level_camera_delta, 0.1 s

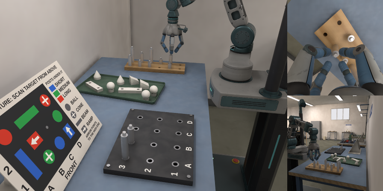R 166 456 1433, 0 100 0, -100 0 7, 33, tips 0 -26 158, 26 0 158, 0 26 157, -26 0 158. Base. Camera 571, 0 47 88, 100 0 0

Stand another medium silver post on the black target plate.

R500504499500500500499t500500500i500500500m500500500r499500500 B500500500
